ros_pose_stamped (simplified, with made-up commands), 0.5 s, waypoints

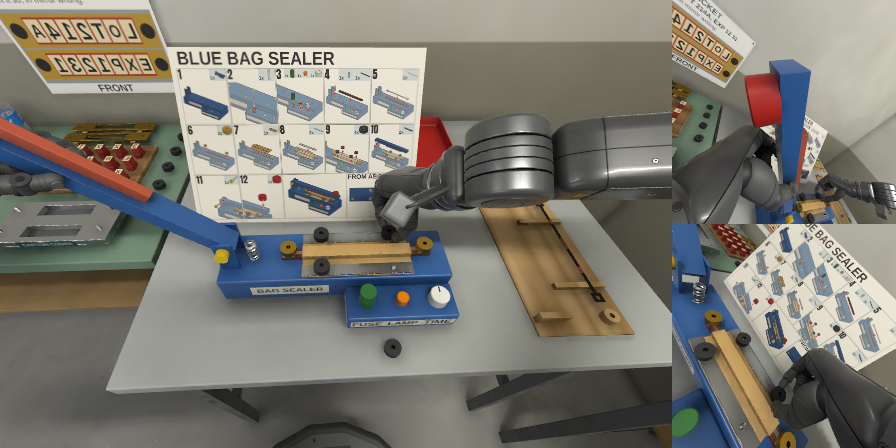R 450 -116 86, 0 0 -100, 91 42 0, 9, tips 15 29 124, 16 64 125, 6 44 73, -10 41 65, -21 39 59. L 432 269 243, -3 -99 -17, -100 3 0, 16, tips 15 -24 124, 15 -66 126, 6 -45 62, -10 -43 55, -22 -41 51. Base. Head -4 40. Camera 166 -5 446, 63 -5 -77, -7 -100 1
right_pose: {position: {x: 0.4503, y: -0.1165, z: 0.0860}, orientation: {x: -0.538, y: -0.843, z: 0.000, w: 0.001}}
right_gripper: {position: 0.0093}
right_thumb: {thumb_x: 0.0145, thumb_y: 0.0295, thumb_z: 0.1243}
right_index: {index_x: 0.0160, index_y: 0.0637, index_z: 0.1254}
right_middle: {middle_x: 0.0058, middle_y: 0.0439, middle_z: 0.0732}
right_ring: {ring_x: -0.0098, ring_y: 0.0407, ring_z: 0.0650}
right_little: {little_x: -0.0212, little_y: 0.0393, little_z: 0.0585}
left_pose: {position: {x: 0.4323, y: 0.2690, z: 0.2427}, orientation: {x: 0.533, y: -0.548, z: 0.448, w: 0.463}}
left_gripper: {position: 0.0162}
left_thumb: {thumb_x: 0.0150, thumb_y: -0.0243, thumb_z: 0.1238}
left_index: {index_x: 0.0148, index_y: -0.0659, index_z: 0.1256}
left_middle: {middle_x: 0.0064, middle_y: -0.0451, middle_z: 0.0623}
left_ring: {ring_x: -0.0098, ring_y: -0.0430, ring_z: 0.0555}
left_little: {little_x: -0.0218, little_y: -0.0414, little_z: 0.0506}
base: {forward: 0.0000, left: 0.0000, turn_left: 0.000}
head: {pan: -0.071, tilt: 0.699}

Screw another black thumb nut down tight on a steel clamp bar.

right_pose: {position: {x: 0.4515, y: -0.1160, z: 0.0863}, orientation: {x: -0.899, y: -0.438, z: -0.001, w: 0.002}}
right_gripper: {position: 0.0000}
right_thumb: {thumb_x: 0.0166, thumb_y: 0.0409, thumb_z: 0.1212}
right_index: {index_x: 0.0169, index_y: 0.0532, index_z: 0.1224}
right_middle: {middle_x: 0.0059, middle_y: 0.0440, middle_z: 0.0680}
right_ring: {ring_x: -0.0097, ring_y: 0.0406, ring_z: 0.0595}
right_little: {little_x: -0.0209, little_y: 0.0394, little_z: 0.0545}
left_pose: {position: {x: 0.4320, y: 0.2696, z: 0.2430}, orientation: {x: 0.533, y: -0.548, z: 0.448, w: 0.463}}
left_gripper: {position: 0.0011}
left_thumb: {thumb_x: 0.0175, thumb_y: -0.0393, thumb_z: 0.1199}
left_index: {index_x: 0.0168, index_y: -0.0508, index_z: 0.1216}
left_middle: {middle_x: 0.0064, middle_y: -0.0452, middle_z: 0.0623}
left_ring: {ring_x: -0.0099, ring_y: -0.0432, ring_z: 0.0551}
left_little: {little_x: -0.0214, little_y: -0.0414, little_z: 0.0506}
base: {forward: 0.0001, left: -0.0001, turn_left: 0.000}
